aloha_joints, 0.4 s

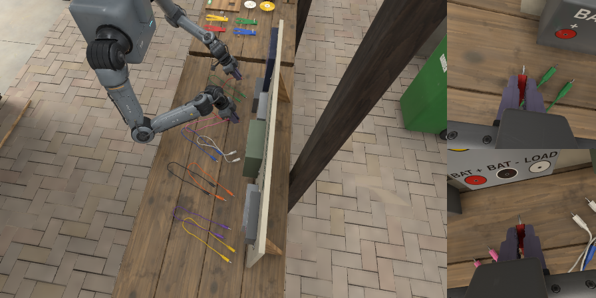R joints 8 18 -25 109 -33 -79 63, 502 -141 130, 50 0 -86, -1 -100 0, 11. L joints 3 31 -32 111 -15 -68 57, 478 181 91, 56 0 -83, 0 -100 0, 12. Torso joints 545. Base. Camera 560 -910 1242, -7 47 -88, 99 15 0
[0.047, 0.540, -0.563, 1.936, -0.262, -1.181, 0.994, 0.12, 0.138, 0.318, -0.436, 1.899, -0.574, -1.384, 1.098, 0.12, 0.545, 0.000, 0.000, 0.000]

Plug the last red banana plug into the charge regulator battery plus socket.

[0.069, 0.530, -0.592, 1.919, -0.241, -1.186, 0.992, 0.01, 0.139, 0.316, -0.433, 1.896, -0.576, -1.382, 1.096, 0.00, 0.545, 0.000, 0.000, 0.000]
